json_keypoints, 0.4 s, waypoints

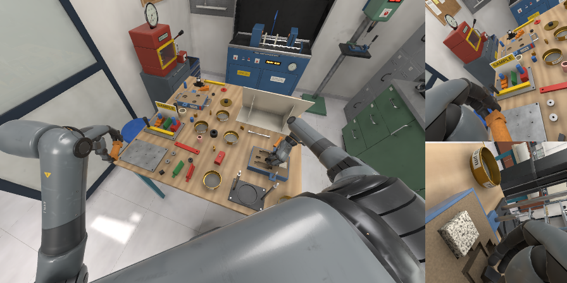R 386 -472 916, 34 38 -86, -75 66 -1, 23, tips 17 28 124, 25 66 125, 6 67 125, -13 40 65. L 500 212 1209, 1 0 -100, -97 25 -1, 68, tips 17 -2 124, 27 -86 125, 6 -86 125, -14 -43 56. Base. Head -20 54. Camera 119 -24 1628, 56 -20 -80, -34 -94 0
{"right": {"points": [344.8, -517.7, 1018.5, 401.8, -485.5, 915.7, 369.7, -457.6, 915.5], "thumb": [16.7, 27.5, 123.5], "index": [25.3, 66.3, 124.6], "middle": [5.6, 66.8, 124.9], "ring": [-13.1, 40.1, 65.5]}, "left": {"points": [499.6, 211.8, 1328.8, 457.9, 222.7, 1208.6, 542.7, 200.7, 1209.1], "thumb": [16.7, -2.3, 123.6], "index": [27.2, -86.5, 124.8], "middle": [5.6, -86.3, 124.7], "ring": [-13.6, -43.0, 56.3]}, "base": [0.0, 0.0, 0.000], "head": [-0.343, 0.934]}

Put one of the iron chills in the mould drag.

{"right": {"points": [344.7, -518.6, 1017.5, 397.7, -483.2, 914.5, 373.4, -462.0, 914.3], "thumb": [16.7, 32.5, 123.5], "index": [25.3, 61.3, 124.7], "middle": [5.6, 60.8, 124.9], "ring": [-13.1, 40.0, 66.4]}, "left": {"points": [499.9, 211.5, 1329.0, 465.2, 220.6, 1208.8, 535.8, 202.2, 1209.2], "thumb": [16.8, -13.1, 124.0], "index": [28.2, -82.3, 125.4], "middle": [4.6, -80.3, 123.7], "ring": [-13.5, -43.0, 56.2]}, "head": [-0.344, 0.935]}
